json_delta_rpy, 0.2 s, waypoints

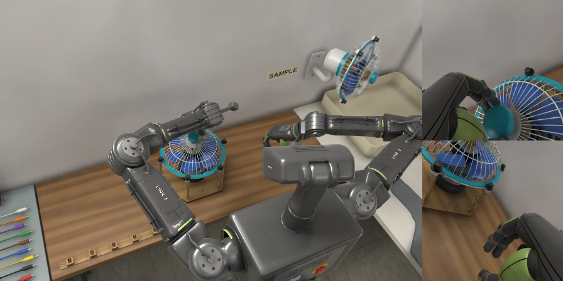R 395 -215 174, 0 0 -100, 87 50 0, 24, tips 15 27 124, 24 66 125, 6 66 125, -10 40 66, -22 39 60. L 526 43 228, 0 1 -100, -99 -17 0, 40, tips 16 -18 124, 24 -74 125, 6 -73 125, -10 -42 56, -22 -42 51. Base. Camera -281 403 1222, 58 -31 -76, -41 -91 6

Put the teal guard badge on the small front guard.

{"right": {"position": {"x": 0.2, "y": 0.8, "z": 0.1}, "rotation": {"roll": -0.1, "pitch": 0.0, "yaw": 0.0}, "thumb": {"thumb_x": 0.8, "thumb_y": -0.6, "thumb_z": 0.2}, "index": {"index_x": 0.0, "index_y": 0.2, "index_z": 0.0}, "middle": {"middle_x": 0.0, "middle_y": 0.0, "middle_z": -0.5}, "ring": {"ring_x": 0.0, "ring_y": 0.2, "ring_z": -1.0}, "little": {"little_x": 0.1, "little_y": 0.0, "little_z": 0.1}}, "left": {"position": {"x": 0.4, "y": 0.6, "z": 0.0}, "rotation": {"roll": -0.4, "pitch": 0.0, "yaw": 0.5}, "grip": 0.27, "thumb": {"thumb_x": 1.5, "thumb_y": -20.6, "thumb_z": -4.2}, "index": {"index_x": -1.5, "index_y": 11.2, "index_z": -2.1}, "middle": {"middle_x": -0.2, "middle_y": 8.6, "middle_z": -2.7}, "ring": {"ring_x": 0.7, "ring_y": 0.9, "ring_z": 0.9}, "little": {"little_x": 0.5, "little_y": 0.4, "little_z": 0.3}}, "base": {"forward": -0.3, "left": 0.0, "turn_left": 0.0}}
